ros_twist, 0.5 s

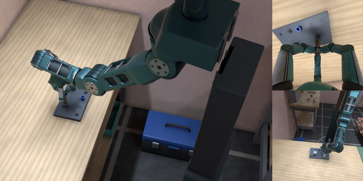R 537 -109 90, 0 0 -100, 57 82 0, 17, tips 0 -18 135, 15 9 135, -14 8 135. Base. Camera -150 828 1432, 24 -61 -75, -91 -42 5

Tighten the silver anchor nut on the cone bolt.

twist: {linear: {x: -0.001, y: -0.001, z: 0.001}, angular: {x: 0.00, y: 0.01, z: 2.08}}
gripper: {position: 0.020}
thumb: {thumb_x: 0.000, thumb_y: 0.000, thumb_z: 0.000}
index: {index_x: 0.002, index_y: 0.001, index_z: 0.000}
middle: {middle_x: -0.002, middle_y: 0.001, middle_z: 0.001}
cmd_vel: {linear: {x: 0.000, y: 0.000}, angular: {z: 0.000}}
